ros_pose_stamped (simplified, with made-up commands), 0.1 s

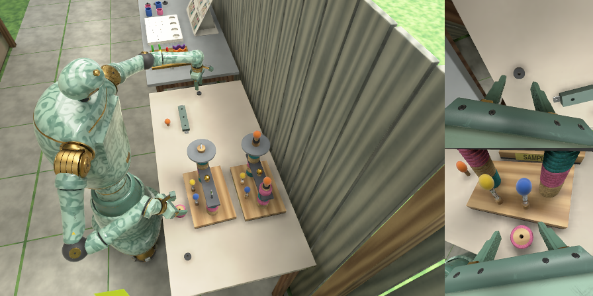R 417 -220 72, 48 43 -76, 67 -74 0, 78. L 453 620 75, 0 0 -100, -31 -95 0, 52. Base. Camera 625 -856 1309, -1 62 -79, 100 2 0
right_pose: {position: {x: 0.4168, y: -0.2199, z: 0.0723}, orientation: {x: -0.877, y: -0.336, z: -0.321, w: 0.122}}
right_gripper: {position: 0.0779}
left_pose: {position: {x: 0.4532, y: 0.6195, z: 0.0750}, orientation: {x: -0.988, y: 0.156, z: -0.001, w: 0.001}}
left_gripper: {position: 0.0521}
base: {forward: 0.0000, left: 0.0000, turn_left: 0.000}

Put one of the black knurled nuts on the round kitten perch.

right_pose: {position: {x: 0.4161, y: -0.2207, z: 0.0349}, orientation: {x: -0.877, y: -0.336, z: -0.322, w: 0.121}}
left_pose: {position: {x: 0.4532, y: 0.6195, z: 0.0751}, orientation: {x: -0.988, y: 0.156, z: -0.001, w: 0.001}}
base: {forward: 0.0000, left: -0.0001, turn_left: 0.000}
